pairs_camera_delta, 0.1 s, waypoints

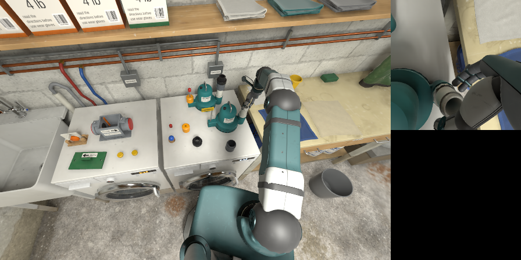R 312 -143 958, -41 80 44, 55 -17 82, 62, tips 15 9 125, 21 85 126, 4 85 126. Base. Head 15 58. Camera 879, 0 -53 -85

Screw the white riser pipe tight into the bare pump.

position x=-4 y=+0 z=+0 rotation rx=+0.0 ry=-22.2 rz=-35.4 grip=+1 thumb thumb_x=+0 thumb_y=+0 thumb_z=+0 index index_x=+0 index_y=+0 index_z=+0 middle middle_x=+0 middle_y=+1 middle_z=+0 | base forward=+0 left=+0 turn_left=+0.0 | head pan=-0.1 tilt=-0.1
